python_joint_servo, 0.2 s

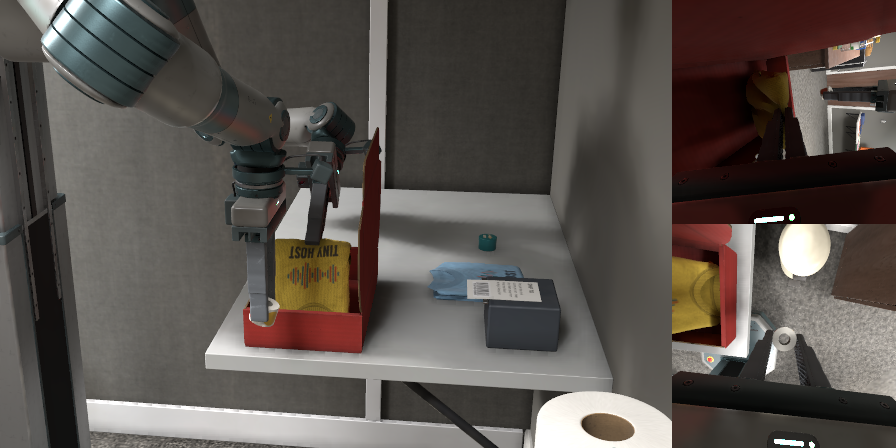R joints 71 54 -113 127 56 -68 83, 400 -269 128, 0 0 -100, -1 -100 0, 35. L joints 9 25 -35 108 70 -66 33, 431 -17 133, 0 -83 -56, -1 -56 83, 5. Torso joints 899. Base. Camera 646 -1348 634, -12 94 -33, 99 13 0
right.servo_j([1.234, 0.936, -1.970, 2.210, 0.969, -1.191, 1.442])
right.gripper.move(0.035)
left.servo_j([0.164, 0.430, -0.613, 1.890, 1.229, -1.145, 0.579])
left.gripper.move(0.005)
torso.move(0.899)
base.move(0.000, 0.000, 0.000)

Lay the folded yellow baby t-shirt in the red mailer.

right.gripper.move(0.033)
left.servo_j([0.166, 0.447, -0.612, 1.880, 1.228, -1.152, 0.574])
left.gripper.move(0.000)
